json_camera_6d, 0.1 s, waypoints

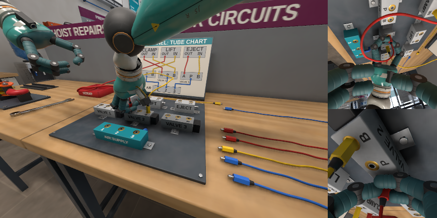R -111 -5 386, -19 55 81, -72 48 -49, 0, tips 0 -9 130, 12 -2 128, -12 14 131. L -250 -118 305, 75 61 25, 32 -66 68, 20, tips 0 19 129, 12 -18 130, -12 -18 131. Base. Head 0 26. Camera 1060, 0 -90 -43
{"right": {"position": [-0.111, -0.005, 0.386], "rotation": [0.665, 0.680, -0.308, -0.723, 0.484, -0.493], "gripper": 0.000, "thumb": [0.000, -0.009, 0.130], "index": [0.012, -0.002, 0.128], "middle": [-0.012, 0.014, 0.131]}, "left": {"position": [-0.250, -0.118, 0.305], "rotation": [-0.584, 0.427, 0.690, 0.316, -0.664, 0.678], "gripper": 0.020, "thumb": [0.000, 0.019, 0.129], "index": [0.012, -0.018, 0.130], "middle": [-0.012, -0.018, 0.131]}, "base": [0.000, 0.000, 0.000], "head": [0.001, 0.449]}

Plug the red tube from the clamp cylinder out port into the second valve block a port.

{"right": {"position": [-0.109, 0.008, 0.385], "rotation": [0.674, 0.664, -0.323, -0.718, 0.487, -0.497], "gripper": 0.000, "thumb": [0.000, 0.008, 0.116], "index": [0.012, -0.008, 0.121], "middle": [-0.012, -0.003, 0.122]}, "left": {"position": [-0.251, -0.119, 0.305], "rotation": [-0.584, 0.427, 0.691, 0.316, -0.664, 0.677], "gripper": 0.019, "thumb": [0.000, 0.019, 0.129], "index": [0.012, -0.017, 0.130], "middle": [-0.012, -0.019, 0.131]}, "base": [0.000, 0.000, -0.001], "head": [-0.008, 0.449]}
